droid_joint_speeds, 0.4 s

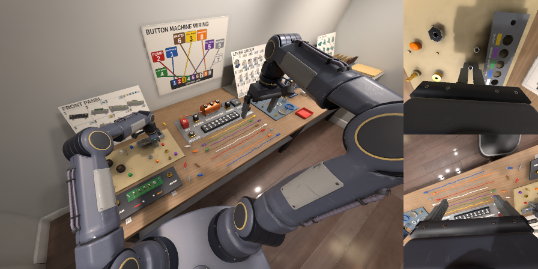R joints 25 2 19 82 -20 94 -8, 381 -367 355, 0 0 -100, 0 100 0, 110. L joints -7 66 9 58 -32 64 -49, 620 88 24, 0 0 -100, 97 24 0, 11. Torso joints 493. Base. Camera 47 -25 704, 62 -20 -76, -31 -95 0

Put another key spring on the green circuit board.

[0.00, 0.00, 0.00, 0.00, 0.00, 0.00, 0.00, 0.00, -0.06, -0.36, 0.03, 0.25, 0.05, 0.13, 0.04, 1.00, 0.000, 0.000, 0.000, 0.000]
